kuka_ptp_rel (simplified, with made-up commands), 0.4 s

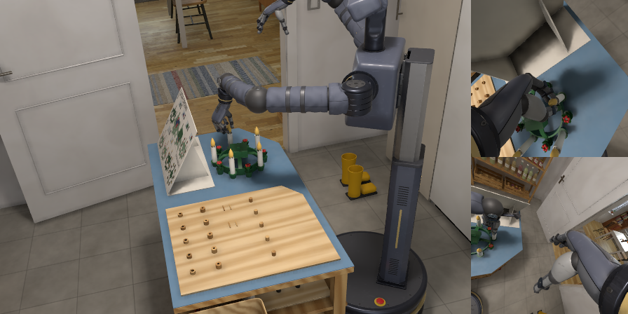R joints 125 45 -81 107 -90 97 -118, 481 -166 481, 0 0 -100, 100 0 0, 96, tips 15 -12 123, 21 106 124, 4 106 125, -13 107 122, -28 104 102. L joints 88 14 -99 64 81 -81 90, 625 56 123, -34 -26 -90, -71 -55 43, 12, tips 16 -32 124, 24 -60 125, 6 -60 126, -10 -40 60, -21 -41 54. Torso joints 745. Base. Camera -154 1746 1161, 35 -77 -54, -93 -36 -8

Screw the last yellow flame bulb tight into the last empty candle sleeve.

R: PTP_REL {A1 0.17, A2 -0.15, A3 0.09, A4 -0.30, A5 0.13, A6 0.17, A7 -0.14}
L: PTP_REL {A1 -0.84, A2 -0.42, A3 1.88, A4 -3.40, A5 3.87, A6 7.00, A7 -51.61}
L: GRIP(0.0)
L: SET_ring({ring_x 0.1, ring_y -0.2, ring_z -1.5})
L: SET_little({little_x 0.0, little_y -0.3, little_z -1.2})
SET_torso({t1 -2.0})
